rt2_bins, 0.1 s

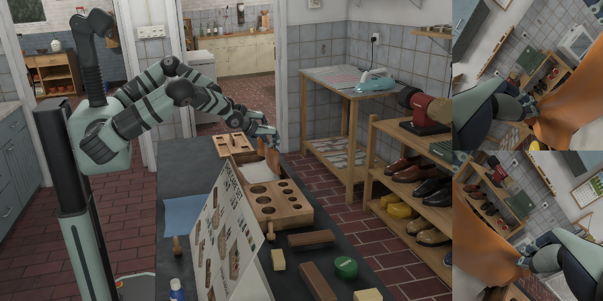R 674 -65 177, 33 -1 -95, 94 -3 33, 0, tips 13 32 106, 19 43 106, 5 43 106, -11 38 102. L 680 112 180, 33 -1 -94, -94 4 -33, 0, tips 13 -33 106, 19 -44 106, 5 -43 106, -11 -39 103. Base. Camera 293 -1327 728, 14 91 -39, 98 -18 -8

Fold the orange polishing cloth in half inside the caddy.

0 134 127 133 128 126 128 254 128 128 128 128 128 128 128 128 128 128 128 128 133 128 133 128 126 128 255 128 128 128 128 128 128 128 128 128 128 128 128 128 128 128
